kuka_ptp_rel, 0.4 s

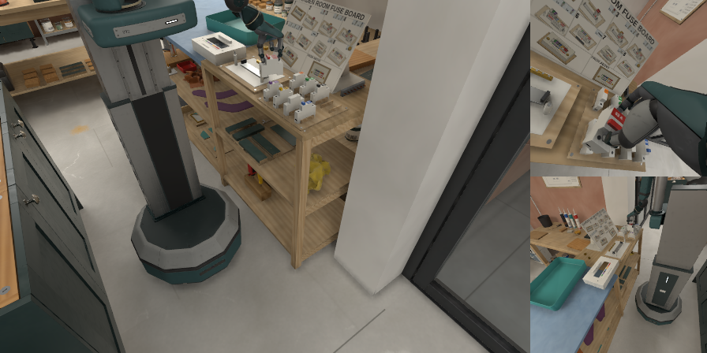R joints -70 41 131 -29 0, 200 429 1021, 0 0 -100, 33 94 0, 27, tips 15 16 124, 15 70 125, 7 45 64. Torso joints 861. Base. Camera 1119 -213 1486, -61 39 -68, 56 82 -3

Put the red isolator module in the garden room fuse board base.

PTP_REL {A1 -11.32, A2 0.86, A3 -2.83, A4 1.90, A5 0.17}
GRIP(11.2)
